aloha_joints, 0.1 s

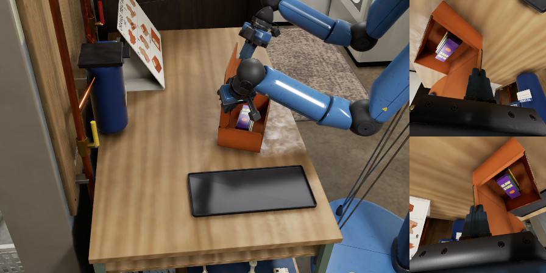R joints 1 18 94 25 -93 -54, 604 -126 961, 31 42 -85, -85 53 -4, 2. L joints 3 16 97 25 -93 -52, 596 144 961, 33 -41 -85, 82 57 4, 2. Torso joints 734. Base. Camera 379 1279 1822, 19 -74 -65, -97 -26 1
[0.045, 0.282, 1.693, 0.437, -1.619, -0.914, 0.02, 0.009, 0.315, 1.646, 0.439, -1.615, -0.939, 0.02, 0.734, 0.000, 0.000, 0.000]

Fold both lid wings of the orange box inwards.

[-0.009, 0.193, 1.802, 0.338, -1.517, -0.660, 0.00, -0.043, 0.225, 1.760, 0.345, -1.516, -0.694, 0.00, 0.734, 0.000, 0.000, 0.000]
